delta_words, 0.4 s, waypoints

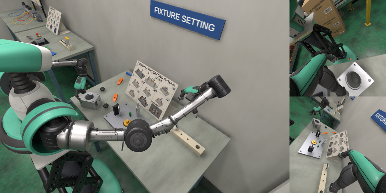R 200 562 535, 0 100 1, -40 -1 92, 96, tips 15 -12 123, 24 105 125, 6 105 126, -10 40 66, -21 39 59. L -435 791 894, 11 97 23, 42 -26 87, 96, tips 15 12 123, 24 -106 124, 6 -106 125, -10 -40 67, -21 -39 60. Base. Camera 963, 0 68 73, 100 0 0

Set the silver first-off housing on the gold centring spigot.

R left 28 up 3 away 17 ccw 1 close 21t500515501i500487501m500486500r500500499l500500500 L left 5 up 5 away 11 tipnear 2 ccw 5 tipleft 1 close 23t500481501i500514501m500515500r500500500l500500500 B500500500
